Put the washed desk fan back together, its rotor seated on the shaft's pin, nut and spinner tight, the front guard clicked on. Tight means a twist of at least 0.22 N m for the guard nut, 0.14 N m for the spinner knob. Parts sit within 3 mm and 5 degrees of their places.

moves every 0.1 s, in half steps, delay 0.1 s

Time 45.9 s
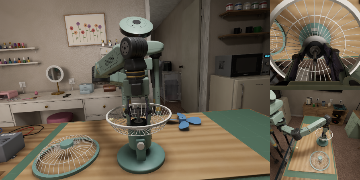C512 R500553372500600500599500490054e454519445

R498500500500612500500
R498500500500612500500
R498500500500608500500
R498500500500610500500
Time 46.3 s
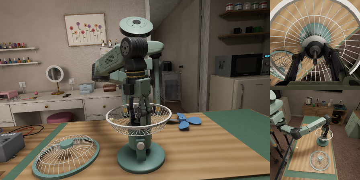C512 R500553372500600500562500421054e454515446

R498500500500610500500
R496500499500610500500
R496500499500610500500
R496500499500610500500
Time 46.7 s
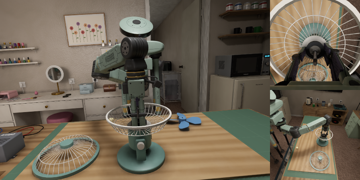C512 R500553372500600500496500400054e455512448

R496500499500612500500
R496500499500610500500
R496500499500610500500e502494502
R496500499500612500500
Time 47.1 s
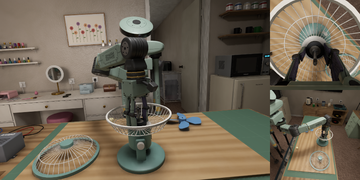C512 R500554372500600500425500434054e456508449

R498500500500610500500e502494502
R498500502500612500500e498502500
R498500502500612500500
R498500502500610500500e498502500
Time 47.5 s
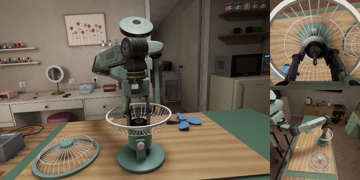C512 R500554372500600500400500509054e456507449

R498500502500608500500e496508499
R498500502500610500500
R498500500500606500500e500498502
R498500500500592500500e496508499
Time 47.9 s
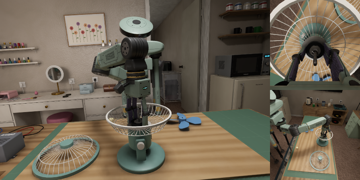C512 R500554372500600500446500584054e456507449

R498500500498572500500
R498500500498552500500
R498500500498536500500
R498500500498520500500
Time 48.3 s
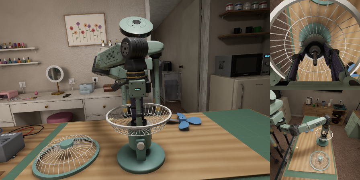C512 R500554372500600500494500600054e456507449

hold
hold
R498500500500506500500
R498500500500510500500
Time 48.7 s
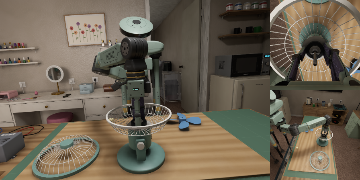C512 R500554372500600500506500600054e456507449

R498500500500510500500
R498500500500508500500
hold
hold
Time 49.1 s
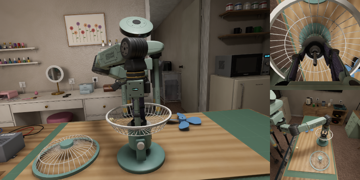C512 R500554372500600500510500599054e456506449

R498500500500504500515
hold
hold
R502500500
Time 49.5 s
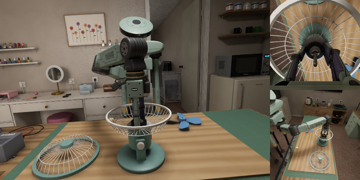C512 R500554372500600500513500599060e456506450

hold
hold
hold
hold
R500472500498500500496
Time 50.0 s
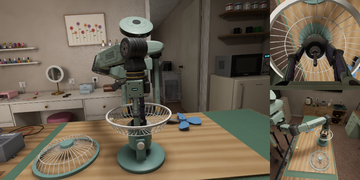C512 R500554372500600500513500599069e456506450

R502440502e509482504
R512420512492494500500e503486507
R526418523481488503500e488484520
R533438533473486503500e470494529
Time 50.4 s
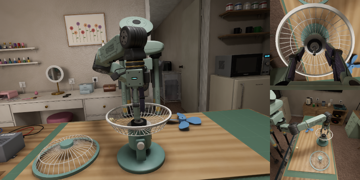C512 R500545372500600499513501599065e457504450

R537460540469484502500e460506531
R539480540467480502500e456524526
R540486538467480502500e461526523
R543494541469480500500
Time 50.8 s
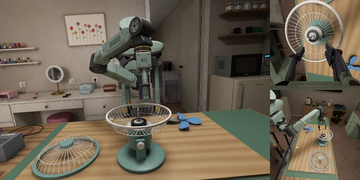C512 R509533381500597474499526597065e449504457

R548500548471478501500
R558514560477474502500
R565524567485470503500
R572536572493466507500
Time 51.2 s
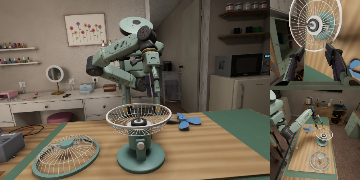C512 R519533391504589455483545587065e443507462

R570544572499468506500
R570552570501466506500
R567554567501466506500e511520472
R563556567505468507500
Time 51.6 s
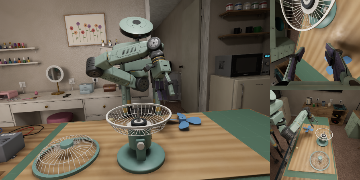C512 R534542407511587453460548578065e443509461

R559556564513468508500
R552550557520472512500
R542540547526478513500
R535536541530480516500
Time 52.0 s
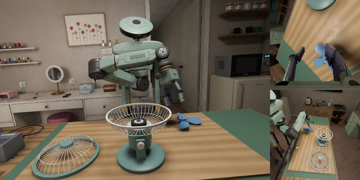C512 R547554420515592463440539570065e449511453

R533534539532480516500
R533534539530482516500
R532536536528484515500
R528542534522486512500
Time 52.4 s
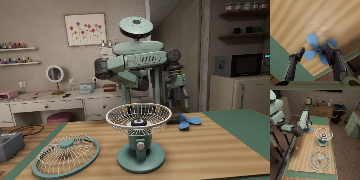C512 R555562429508599485427515566065e460511444

R525544527517488509500
R517538517511492506500e529520477
R507528507e515518486
R502516502
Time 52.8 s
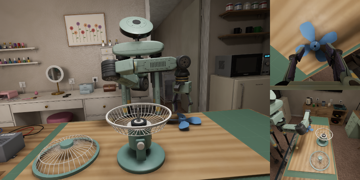C512 R560570434501600498421502561065e470514437

R500508500500500500500
R500504500
hold
hold
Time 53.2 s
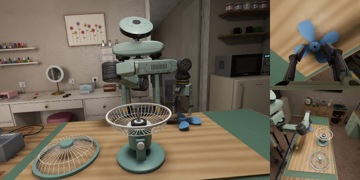C512 R560573435500600500420500561065e470515437

hold
R500516500500500500489
R500530500
R500528500
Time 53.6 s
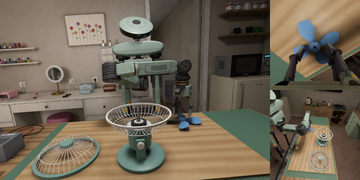C512 R560575435500600500420500561062e470516437

R500518500
R500510500
R500506500
hold
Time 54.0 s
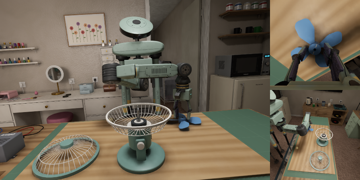C512 R560579435500600500420500561054e470517436

R500502500
hold
hold
R500498500502500500469
hold
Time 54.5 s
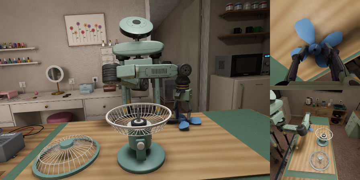C512 R560579435500600500420500561054e470518436

hold
hold
hold
hold
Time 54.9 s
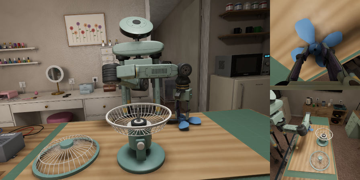C512 R560579435500600500420499561039e470518436

hold
hold
hold
hold
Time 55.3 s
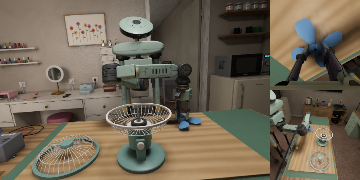C512 R560579435500600500420500561038e470518436

R497474495500496500500
R490444490500492500500
R478420478500484500500
R466408463500476500500e476486518
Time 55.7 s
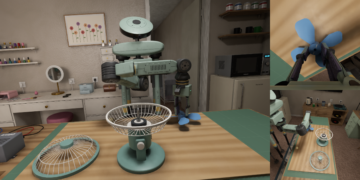C512 R559571433500600500418500557038e469516437

R457410455500472500500e477494516
R454410453500470500500
R452410450500468502500
R451414448500466502500
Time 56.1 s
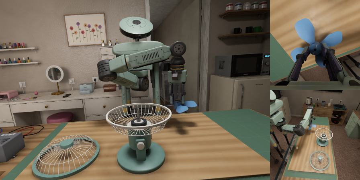C512 R550551424501600500408500539038e464513441

R446420443500466502500e488476518
R442428438498468500500e487468524
R437436433498468500500e488478518
R434446431498468502500e494488509
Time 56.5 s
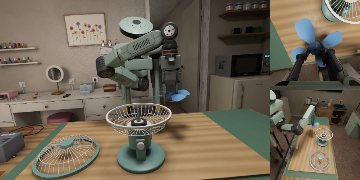C512 R538535412501600500401501515038e461508445

R431460424500468502500e495480515
R429470424500470502500e498484512
R423480421498468502500e497498504
R424492417498468500500e500504498
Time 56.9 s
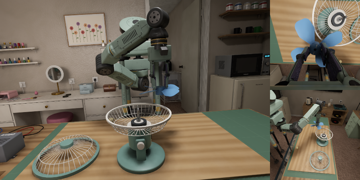C512 R523526396500600500400500491038e460505447

R424500419498468500500e505500495
R427502421498470502500e511498494
R438504431498476502500e514498490
R450506444498482502500e514500490
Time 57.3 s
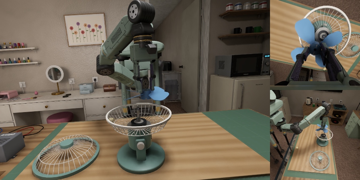C512 R507526379501600501405501469038e461506446

R466510463498488502500
R482512478498494502500
R492510488
R499508496
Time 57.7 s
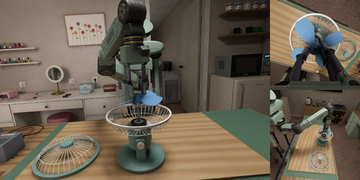C512 R500527372500600500408500462038e463506444

hold
hold
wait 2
R502504500502500502500
R502508500
